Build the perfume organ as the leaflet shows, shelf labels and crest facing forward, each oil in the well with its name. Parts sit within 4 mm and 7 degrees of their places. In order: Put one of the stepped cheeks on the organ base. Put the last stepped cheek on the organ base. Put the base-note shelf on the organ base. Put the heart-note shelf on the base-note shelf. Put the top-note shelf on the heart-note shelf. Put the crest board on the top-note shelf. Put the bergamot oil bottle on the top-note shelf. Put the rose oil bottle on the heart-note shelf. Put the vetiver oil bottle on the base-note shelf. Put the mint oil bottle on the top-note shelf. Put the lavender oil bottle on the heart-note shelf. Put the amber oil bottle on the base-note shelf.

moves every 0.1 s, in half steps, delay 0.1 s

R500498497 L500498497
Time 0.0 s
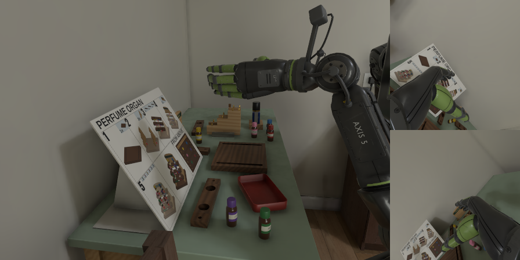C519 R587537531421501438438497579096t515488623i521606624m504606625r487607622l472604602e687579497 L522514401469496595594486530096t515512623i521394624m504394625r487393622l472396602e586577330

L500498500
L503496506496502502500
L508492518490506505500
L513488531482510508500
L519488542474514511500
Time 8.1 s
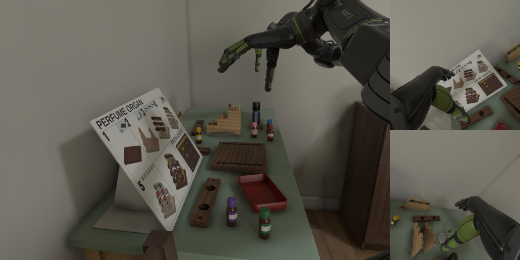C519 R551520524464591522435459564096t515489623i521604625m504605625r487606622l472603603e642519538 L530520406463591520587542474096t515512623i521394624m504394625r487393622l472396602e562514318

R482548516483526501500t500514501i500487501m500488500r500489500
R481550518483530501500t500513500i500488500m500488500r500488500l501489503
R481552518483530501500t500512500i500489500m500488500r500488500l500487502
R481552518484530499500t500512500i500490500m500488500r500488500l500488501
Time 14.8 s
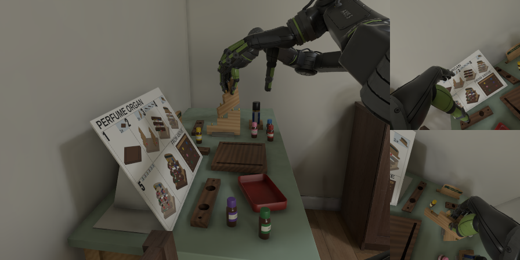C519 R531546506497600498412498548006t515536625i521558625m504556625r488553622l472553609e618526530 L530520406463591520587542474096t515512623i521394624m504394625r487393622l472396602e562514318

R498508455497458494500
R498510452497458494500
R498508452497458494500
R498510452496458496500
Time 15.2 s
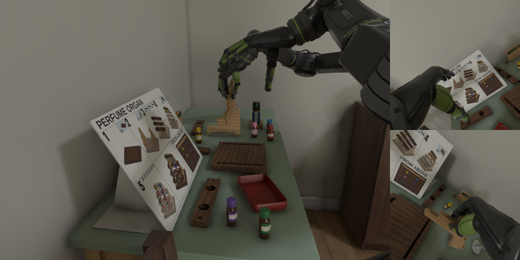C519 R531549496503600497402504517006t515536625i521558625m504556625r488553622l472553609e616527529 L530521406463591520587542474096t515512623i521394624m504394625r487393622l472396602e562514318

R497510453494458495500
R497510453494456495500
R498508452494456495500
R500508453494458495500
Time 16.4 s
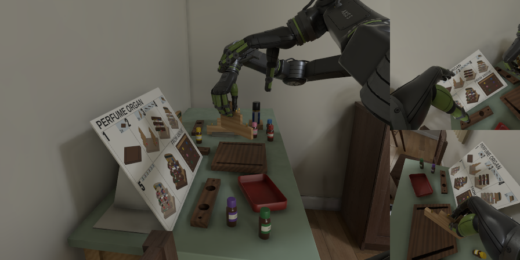C519 R528557465520598494432509427006t515536625i521558625m504556625r488553622l472553609e599534515 L530521406463591520587542474096t515512623i521394624m504394625r487393622l472396602e562514318

R498510452487458496500
R498514455487458496500
R498514455487460496500
R500514453487460496500
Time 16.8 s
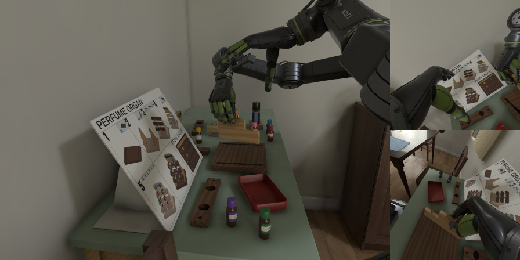C519 R528561455525596492459503409006t515536625i521558625m504556625r488553622l472553609e591535505 L530521406463591520587542474096t515512623i521394624m504394625r487393622l472396602e562514318

R498516455487460496500
R498524458489462498500
R499532463489468498500
R501534479493480499500
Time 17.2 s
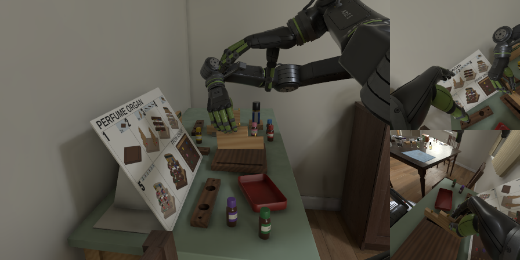C519 R527565445531595492488495401006t515536625i521558625m504556625r488553622l472553609e583535491 L530521406463591520587542474096t515512623i521394624m504394625r487393622l472396602e562514318

R504534493
R504520501
hold
hold
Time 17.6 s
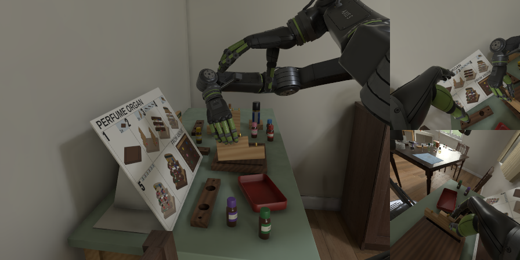C519 R527573443532594491497492400006t515536625i521558625m504556625r488553622l472553609e581537485 L530521406463591520587542474096t515512623i521394624m504394625r487393622l472396602e562514318

hold
hold
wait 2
R504498504
hold
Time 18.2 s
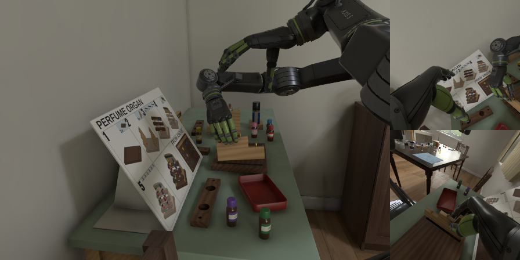C519 R527572443532594491497492400006t515536625i521558625m504556625r488553622l472553609e581537485 L530521406463591520587542474096t515512623i521394624m504394625r487393622l472396602e562514318

hold
hold
R501504499503504500500
R500510500506508500500
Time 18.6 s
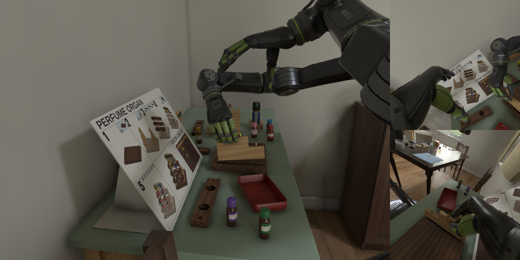C519 R527573443532594492497492400006t515536625i521558625m504556625r488553622l472553609e581537486 L530521406463591520587542474096t515512623i521394624m504394625r487393622l472396602e562514318

R500506500t499509497i500496499m501498499r500498499
hold
R503498500500502500500
hold
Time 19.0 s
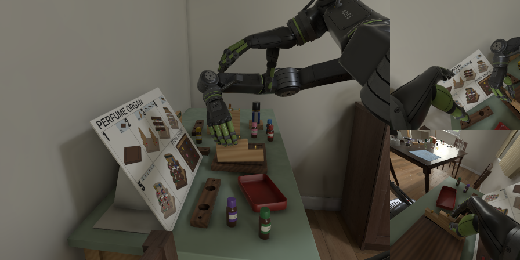C519 R526574443532594493493494400006t515536625i521558626m504556625r488553622l472553609e582538486 L530521406463591520587542474096t515512623i521394624m504394625r487393622l472396602e562514318

hold
R503496500
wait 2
R501498499497498500500
R501498499497496500500
R501496499497496500500
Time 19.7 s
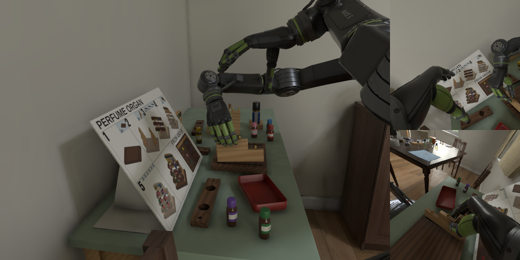C519 R526574443532594492493494400006t515536625i521558626m504556625r488553622l472553609e582538486 L530521406463591520587542474096t515512623i521394624m504394625r487393622l472396602e562514318

hold
hold
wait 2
R503502503
R503506503
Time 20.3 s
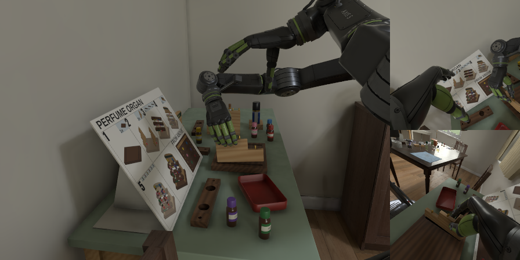C519 R526574443532594491495492400006t515536625i521558626m504556625r488553622l472553609e581537485 L530521406463591520587542474096t515512623i521394624m504394625r487393622l472396602e562514318

R501510501
R500510500
R499508501
R496506502502500504500
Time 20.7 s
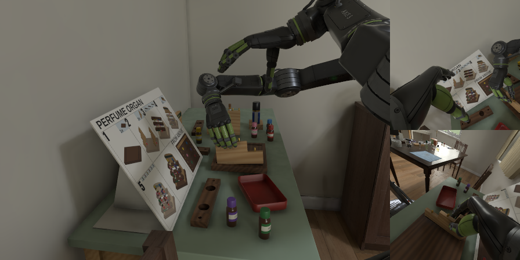C519 R526577443532594491495492400006t515536625i521558626m504556625r488553622l472553609e581538484 L530521406463591520587542474096t515512623i521394624m504394625r487393622l472396602e562514318

R500506500502500507500
R508506500500500508500
R511508500502502510500
R511508500502500510500
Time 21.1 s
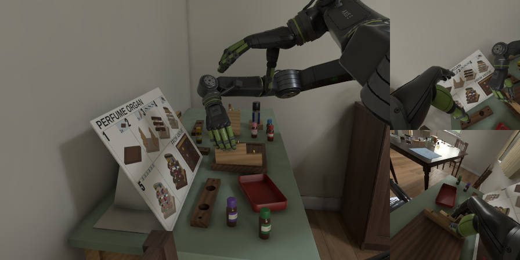C519 R525578443529595492495493400006t515536625i521558626m504556625r488553622l472553609e582539486 L530521406463591520587542474096t515512623i521394624m504394625r487393622l472396602e562514318

R508506500
hold
hold
hold
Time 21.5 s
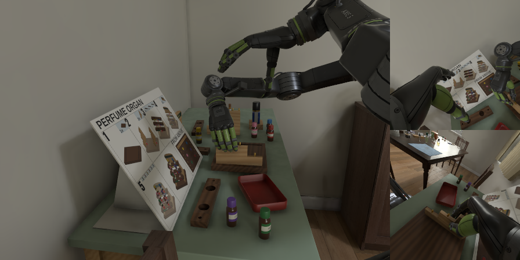C519 R526579443524597493495494400006t515536624i521558626m504556625r488553622l472553609e584542489 L530521406463591520587542474096t515512623i521394624m504394625r487393622l472396602e562514318

hold
Rt499504499i500497499m500499499r500499500
Rt501500500i500499500m500499500r500499500
Rt500498500i500502500m500502500r500502500l500502500
Rt500496500i500505500m500505500r500504500l500505500
Rt499492500i500510500m500508500r500512500l499513500
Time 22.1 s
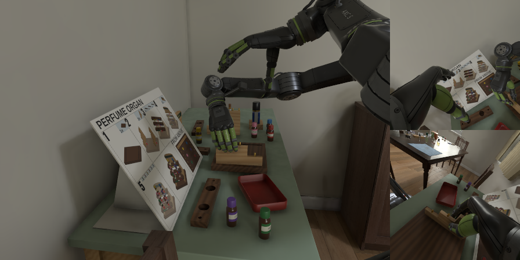C519 R526580443524597493495494400008t516534625i521559626m504556625r488553622l472553609e584542489 L530521406463591520587542474096t515512623i521394624m504394625r487393622l472396602e562514318

Ri500507500m500509500r500509499l500512500
Rt500496500i500503500r500508500
Rr500505500l501505500
hold
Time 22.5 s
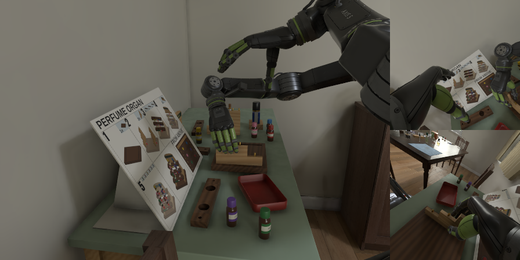C519 R527580443525597493495494400024t515527625i521567626m504566625r488563621l472566609e584542489 L530521406463591520587542474096t515512623i521394624m504394625r487393622l472396602e562514318

hold
R501488501
R501470501e497482506
R503454500
